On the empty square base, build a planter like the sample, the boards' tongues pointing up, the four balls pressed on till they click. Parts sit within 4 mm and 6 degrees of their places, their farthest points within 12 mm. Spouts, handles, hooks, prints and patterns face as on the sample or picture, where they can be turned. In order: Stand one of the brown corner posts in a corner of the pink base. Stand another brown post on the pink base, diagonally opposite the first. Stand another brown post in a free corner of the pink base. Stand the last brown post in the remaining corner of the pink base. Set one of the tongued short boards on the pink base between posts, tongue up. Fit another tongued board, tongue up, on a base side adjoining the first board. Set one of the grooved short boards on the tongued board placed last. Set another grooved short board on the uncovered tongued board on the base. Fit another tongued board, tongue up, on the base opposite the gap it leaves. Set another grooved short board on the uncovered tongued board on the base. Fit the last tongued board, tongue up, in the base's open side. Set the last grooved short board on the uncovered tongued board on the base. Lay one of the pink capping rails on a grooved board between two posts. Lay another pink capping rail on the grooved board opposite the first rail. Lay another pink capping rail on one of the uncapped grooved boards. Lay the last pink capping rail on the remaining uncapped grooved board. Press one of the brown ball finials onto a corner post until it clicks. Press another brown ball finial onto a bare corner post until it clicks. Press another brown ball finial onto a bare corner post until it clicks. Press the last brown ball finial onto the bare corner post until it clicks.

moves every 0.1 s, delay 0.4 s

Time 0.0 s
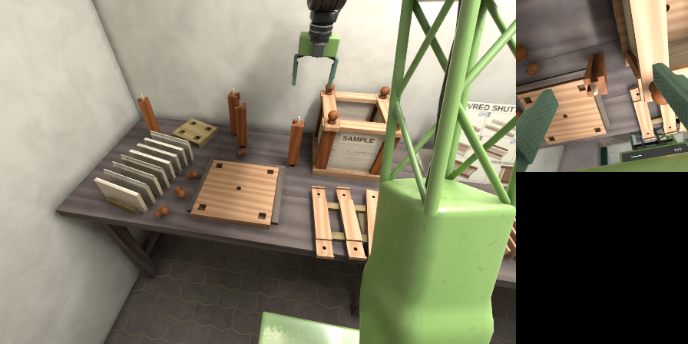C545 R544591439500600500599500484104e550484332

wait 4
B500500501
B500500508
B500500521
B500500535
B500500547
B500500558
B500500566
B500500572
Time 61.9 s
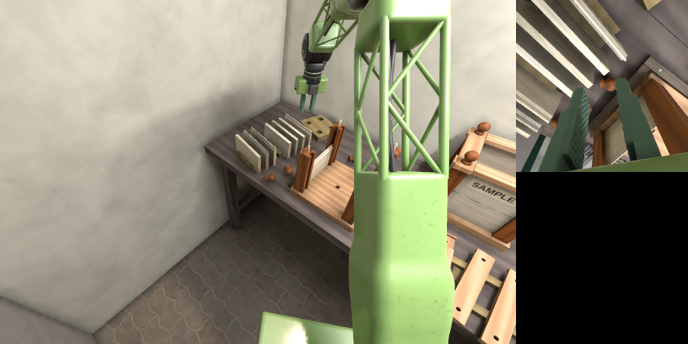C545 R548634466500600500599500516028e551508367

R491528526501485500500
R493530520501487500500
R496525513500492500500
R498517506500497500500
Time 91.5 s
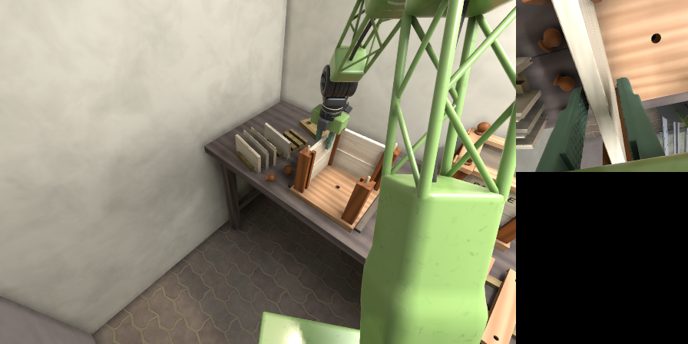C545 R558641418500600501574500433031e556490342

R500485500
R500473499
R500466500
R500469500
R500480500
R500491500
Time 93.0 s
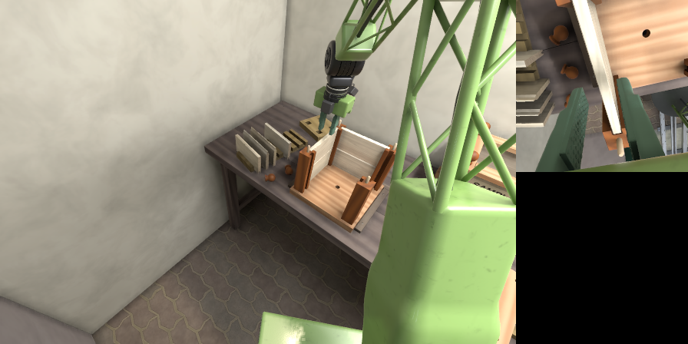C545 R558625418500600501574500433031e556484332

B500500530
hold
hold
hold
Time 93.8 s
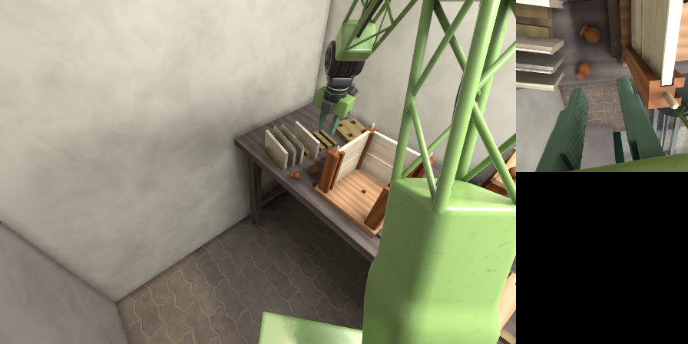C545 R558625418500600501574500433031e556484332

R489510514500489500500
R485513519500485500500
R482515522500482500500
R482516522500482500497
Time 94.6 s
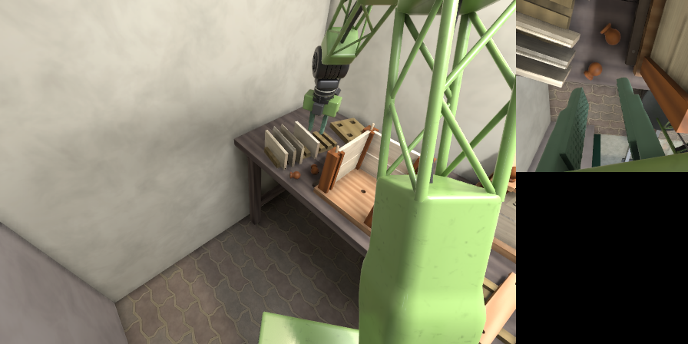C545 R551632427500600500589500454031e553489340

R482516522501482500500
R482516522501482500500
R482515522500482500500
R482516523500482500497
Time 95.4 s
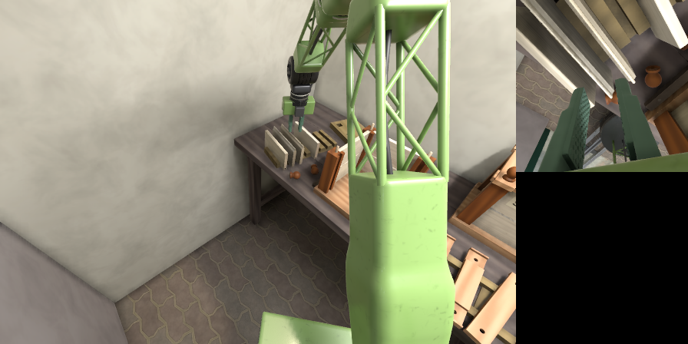C545 R535645446500600500600500508027e544503360

R487511516501487500500
R491508511501492500500
R496503505500496500500
hold
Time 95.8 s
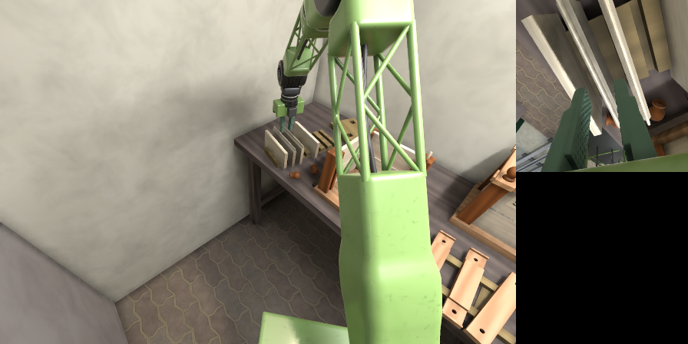C545 R528652456500600500594500534025e539511369

hold
hold
hold
R500506500
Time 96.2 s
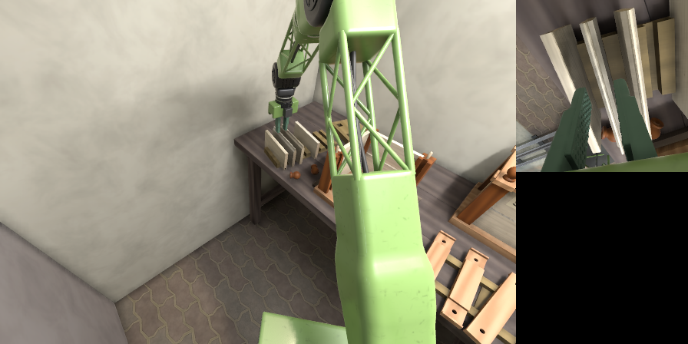C545 R524655459500600499589500545025e537516373

R500514500
R500525500
R500531500
R500528500
R500518500
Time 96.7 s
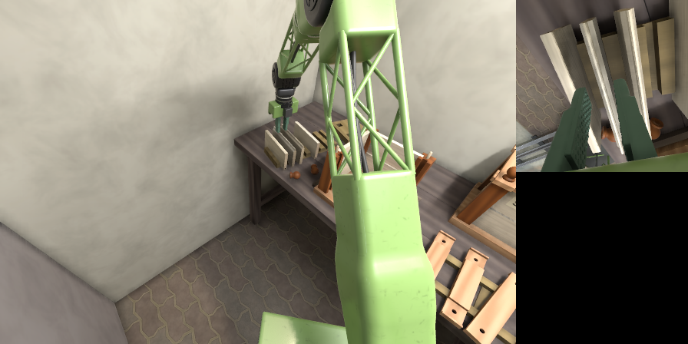C545 R524655460500600500590500545025e537516374

R500508500
R500503500
hold
R500499500500500500475
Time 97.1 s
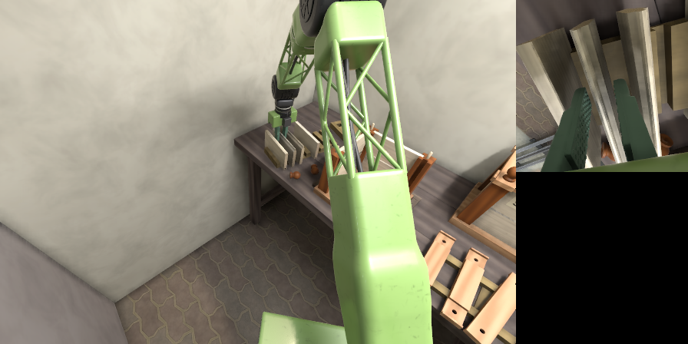C545 R524667459500600500590500544025e536522378

hold
hold
hold
hold
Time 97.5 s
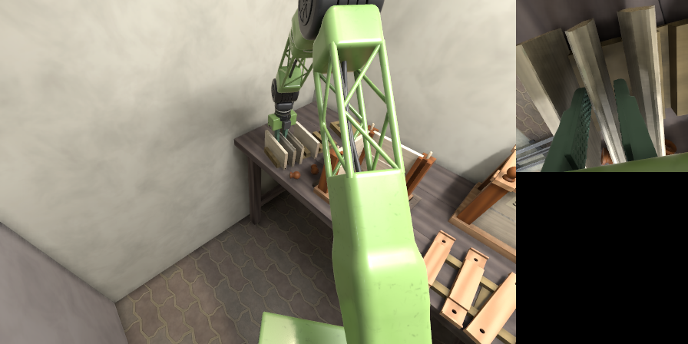C545 R524669460500600500590500544025e536523380

hold
hold
hold
R500494500
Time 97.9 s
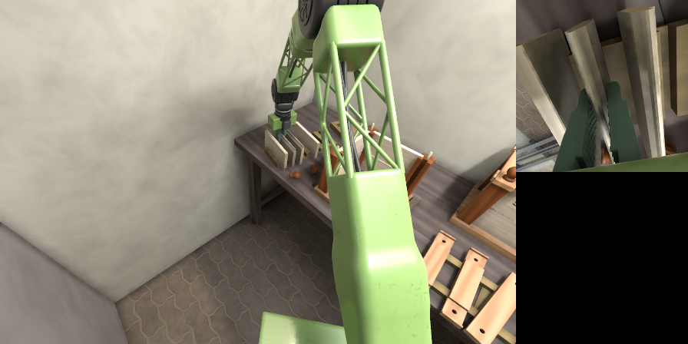C545 R524669460500600500590500544012e536523380

R500485500
R500471500
R500460500
R500451499
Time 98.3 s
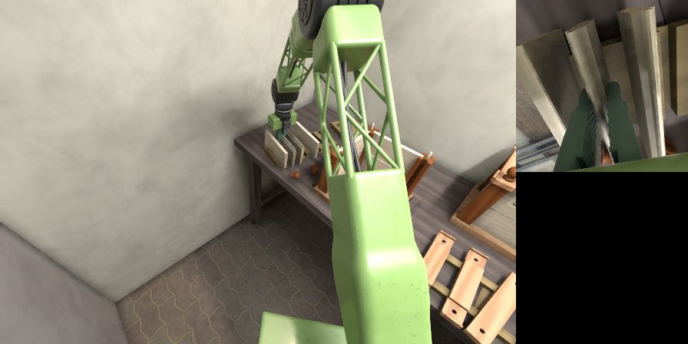C545 R524669459500600500590500544012e536523380

R501447499
R503446497
R506447492500499500500
R511450484500498500500
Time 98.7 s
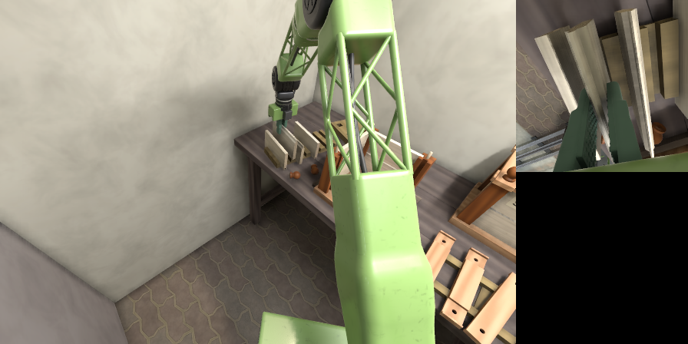C545 R524655460500600500590500544012e537517374

R516454477500498500500
R520459471499498500500
R522463466499497500500
R524467465500497500500
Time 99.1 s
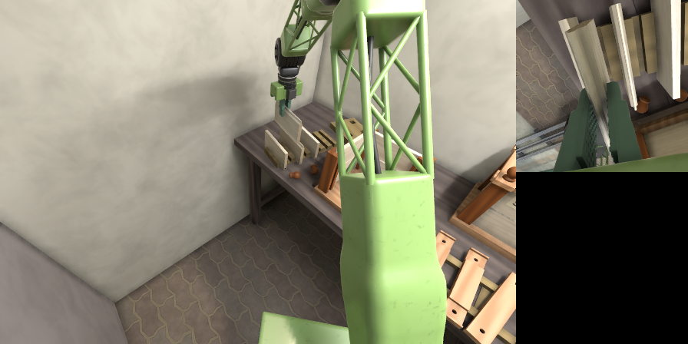C545 R526632457500600500589500545012e539506363

R526469463500497500500
R527472461499496499500
R527474460499496499500
R527476460499497500500
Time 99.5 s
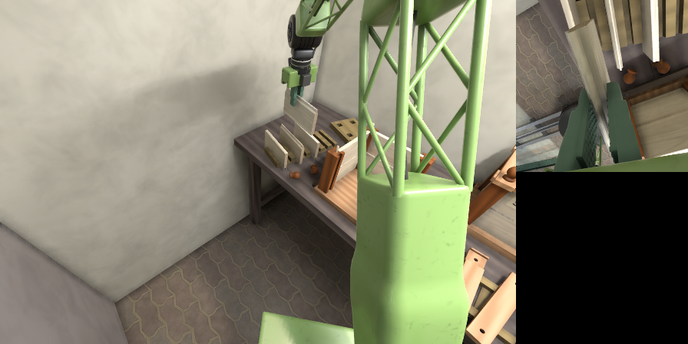C545 R535615444500600500587500549012e544494347

R528477459499497500500
R528479459500496500500
R528482459500496500500
R528486459499497499500
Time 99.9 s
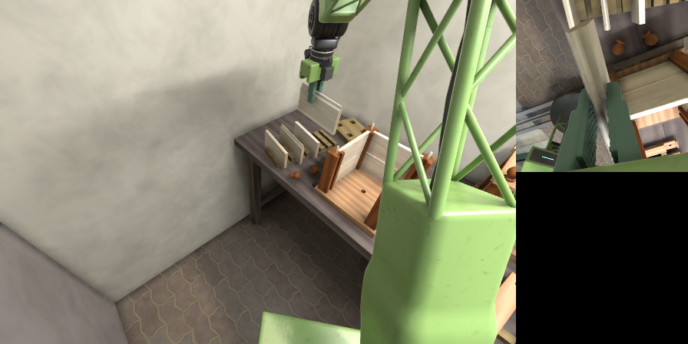C545 R547603427500600500585500553012e550483329

R528491459499497499500
R528497459500496500500
R528506460500496500500
R525520464499497499500
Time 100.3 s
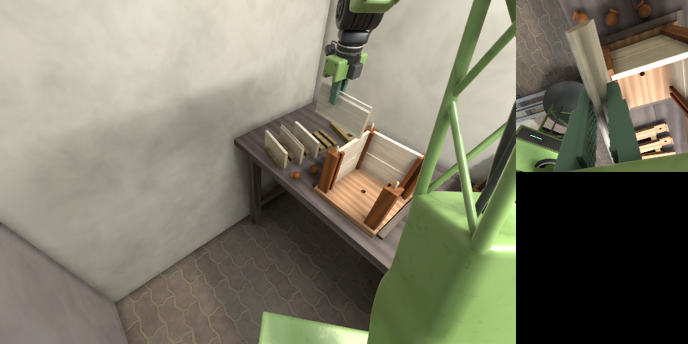C545 R559595410500600500582500558012e555475311

R520531471499498499500
R514538481499498500500
R508539489
R503531495
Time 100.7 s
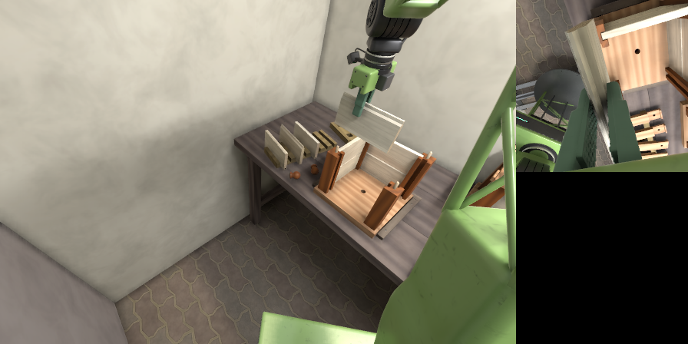C545 R571595392500600501578500562012e559470296

R501518498
R500507499
hold
hold
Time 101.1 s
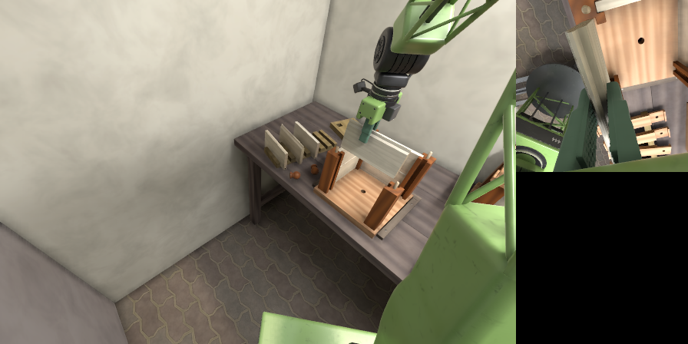C545 R576612385500600499577501564012e562471299

hold
R500504500
R499509500
R499510501
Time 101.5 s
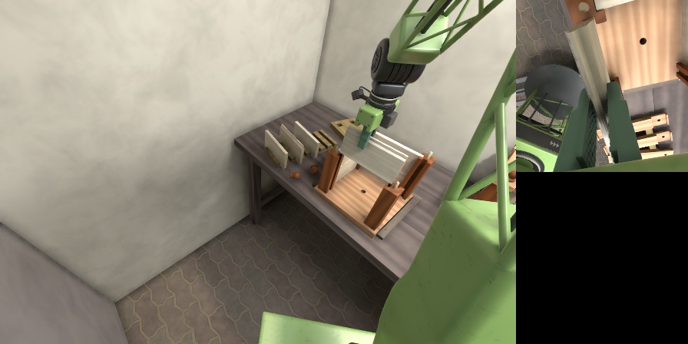C545 R577615384500600500577500564012e563472302

R500511500
R500517499
R500525500
R500533501
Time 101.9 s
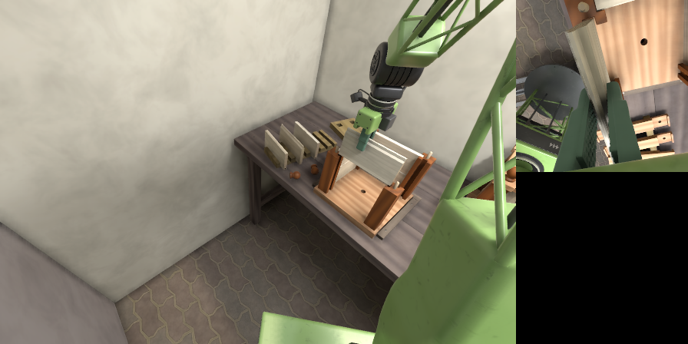C545 R576617384500600499577500564012e563472303

R500538500
R500540500
R500541500
R500541500
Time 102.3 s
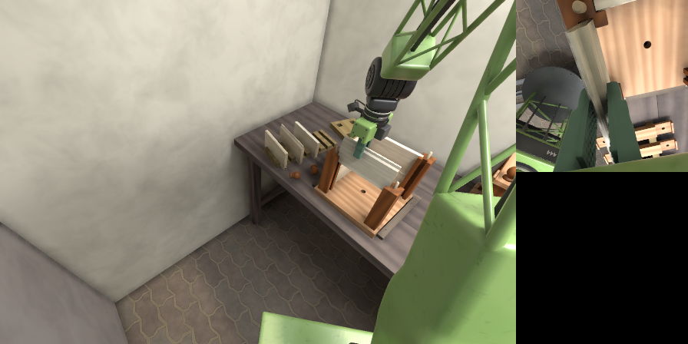C545 R576626385500600500577500564012e564474309

R500540500
R500536500
R500532500
R500524500
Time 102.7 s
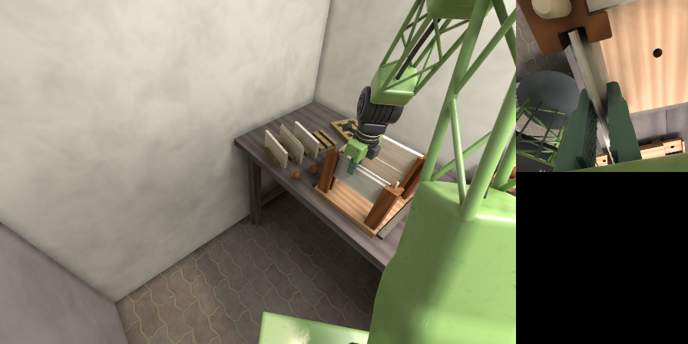C545 R576644385500600499577501564012e566481324

R500516500
R500511499
R500509499
hold
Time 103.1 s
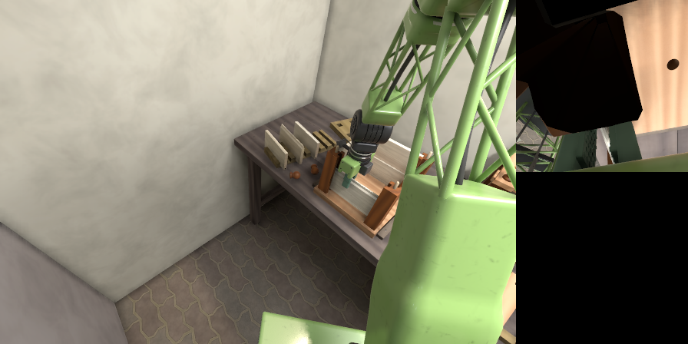C545 R576659385500600499577501564012e569489339

R500502500
hold
hold
R500502500500500500519
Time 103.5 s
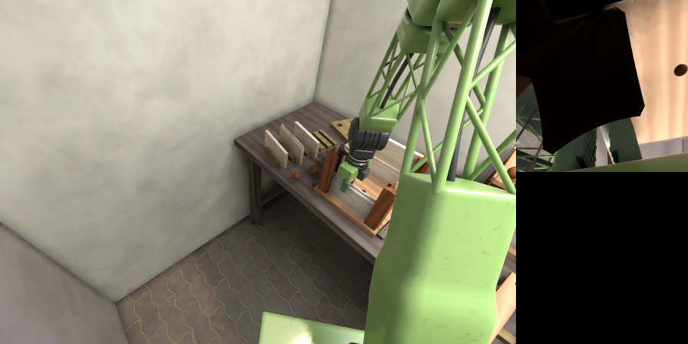C545 R576664385500600500577500564012e570492344

hold
hold
hold
hold
hold
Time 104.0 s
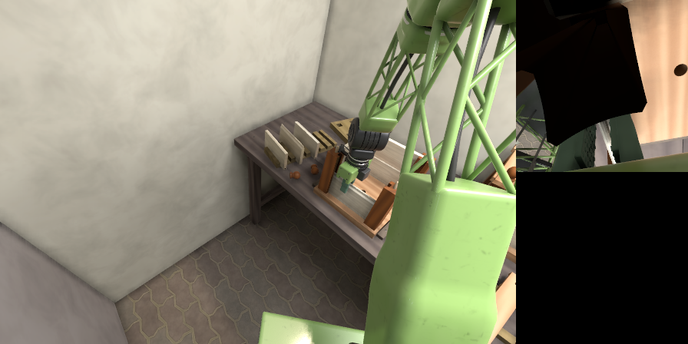C545 R576664385500600500577500564018e570492344

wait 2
R500493500
R500484500
R500470500
R500459500
R499450501
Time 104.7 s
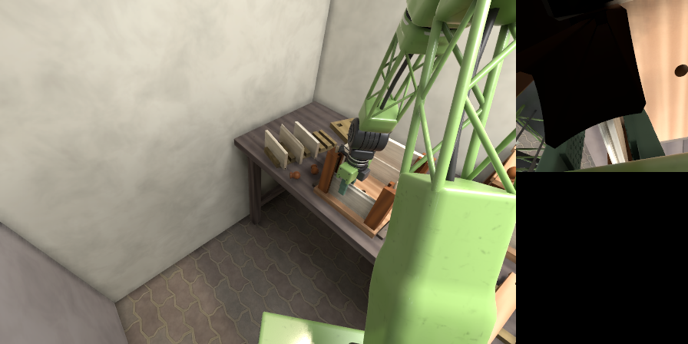C545 R576664385500600500577500564031e570493345

R497448504
R493449507500501500500
R490452512
R484457519500502500500
